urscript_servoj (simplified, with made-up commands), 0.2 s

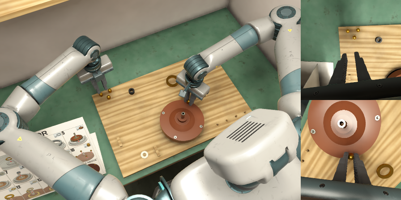R joints 89 35 -104 129 -100 80 161, 444 -129 86, 0 0 -100, 91 40 0, 16. L joints 95 39 -96 102 93 -86 69, 607 199 177, 0 0 -100, 11 -99 0, 21. Torso joints 761. Base. Camera 21 214 1128, 42 -16 -89, -41 -91 -3
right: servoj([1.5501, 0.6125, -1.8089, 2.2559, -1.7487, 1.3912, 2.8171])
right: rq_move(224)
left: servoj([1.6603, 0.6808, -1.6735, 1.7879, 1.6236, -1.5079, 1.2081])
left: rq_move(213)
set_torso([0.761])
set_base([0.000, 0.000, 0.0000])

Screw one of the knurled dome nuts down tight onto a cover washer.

right: servoj([1.5741, 0.6069, -1.8342, 2.2589, -1.7411, 1.3693, 2.4230])
right: rq_move(194)
left: servoj([1.6628, 0.6809, -1.6723, 1.7874, 1.6262, -1.5101, 1.2074])
set_torso([0.759])
set_base([0.000, 0.000, 0.0001])
